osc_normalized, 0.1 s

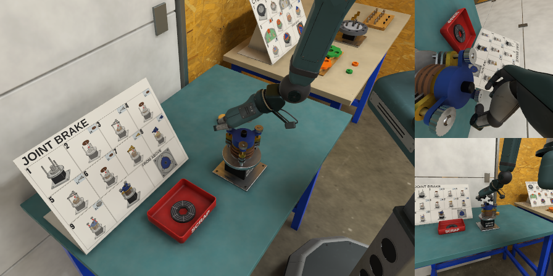R 252 516 166, 60 25 -76, -38 92 0, 24, tips 16 20 107, 17 74 108, 6 43 74. Base. Camera -464 643 790, 73 -7 -69, -10 -100 0

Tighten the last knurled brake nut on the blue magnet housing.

[0.000, -0.001, -0.007, 0.000, 0.000, 0.000, 0.49, 0.000, 0.000, 0.000, 0.000, 0.000, 0.000, 0.000, 0.000, 0.000, 0.000, 0.000, 0.000]
